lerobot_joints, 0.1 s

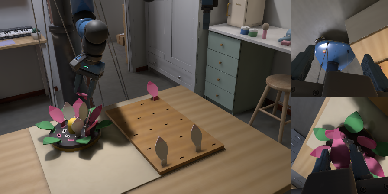R joints 61 -9 111 -17 -109 -153, 156 -479 151, -31 -1 -95, 95 -5 -31, 40. L joints -22 32 82 0 -113 21, 572 22 279, 0 0 -100, 0 -100 0, 94. Torso joints 836. Base. Camera 552 -1325 581, -18 87 -45, 98 19 -3
{"right_j1.pos": 60.9, "right_j2.pos": -8.9, "right_j3.pos": 110.5, "right_j4.pos": -17.2, "right_j5.pos": -109.4, "right_j6.pos": -152.6, "right_grip.pos": 43, "left_j1.pos": -21.5, "left_j2.pos": 31.6, "left_j3.pos": 81.9, "left_j4.pos": -0.1, "left_j5.pos": -113.4, "left_j6.pos": 21.5, "left_grip.pos": 100, "t1.pos": 835.9, "forward.pos": 0.0, "left.pos": 0.0, "turn_left.pos": 0.0}

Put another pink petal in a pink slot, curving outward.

{"right_j1.pos": 67.5, "right_j2.pos": -5.9, "right_j3.pos": 109.6, "right_j4.pos": -21.4, "right_j5.pos": -105.5, "right_j6.pos": -143.8, "right_grip.pos": 39, "left_j1.pos": -21.6, "left_j2.pos": 31.6, "left_j3.pos": 81.9, "left_j4.pos": -0.1, "left_j5.pos": -113.4, "left_j6.pos": 21.5, "left_grip.pos": 100, "t1.pos": 835.9, "forward.pos": -0.1, "left.pos": -0.1, "turn_left.pos": 0.0}
